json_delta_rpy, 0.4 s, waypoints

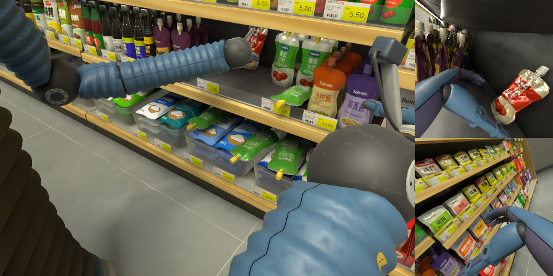R 797 -18 657, 45 86 -26, 89 -46 0, 116, tips 15 -27 139, 23 111 142, 6 111 142, -11 111 137. L 718 710 487, 59 64 -48, 70 -71 -9, 116, tips 15 26 139, 23 -110 142, 6 -110 142, -11 -110 137. Camera 468 -317 866, 10 81 -58, 99 -13 -2

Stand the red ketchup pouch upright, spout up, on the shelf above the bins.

{"right": {"position": {"x": 0.2, "y": 0.2, "z": -0.1}, "rotation": {"roll": 0.0, "pitch": -0.1, "yaw": 0.0}}, "left": {"position": {"x": 24.1, "y": 23.2, "z": -4.8}, "rotation": {"roll": -1.7, "pitch": 3.8, "yaw": 0.4}, "grip": 0.88, "thumb": {"thumb_x": -0.9, "thumb_y": -9.3, "thumb_z": 2.0}, "index": {"index_x": 0.0, "index_y": 10.4, "index_z": 0.0}, "middle": {"middle_x": -0.1, "middle_y": 11.4, "middle_z": 0.0}, "ring": {"ring_x": 0.5, "ring_y": 11.0, "ring_z": 0.0}}}
